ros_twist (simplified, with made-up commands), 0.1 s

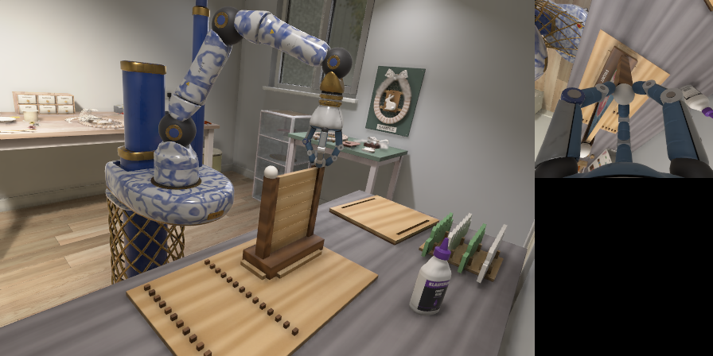R 463 199 1075, 0 0 -100, 100 1 0, 29, tips 0 -23 146, 20 11 147, -19 11 146. Base. Camera 908 -501 1277, -64 71 -31, 71 69 11

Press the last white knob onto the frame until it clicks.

twist: {linear: {x: -0.003, y: 0.001, z: 0.006}, angular: {x: 0.00, y: 0.00, z: 0.00}}
gripper: {position: 0.014}
thumb: {thumb_x: 0.000, thumb_y: 0.000, thumb_z: 0.000}
index: {index_x: 0.000, index_y: 0.000, index_z: 0.000}
middle: {middle_x: -0.006, middle_y: -0.003, middle_z: 0.010}
cmd_vel: {linear: {x: 0.000, y: 0.000}, angular: {z: 0.00}}
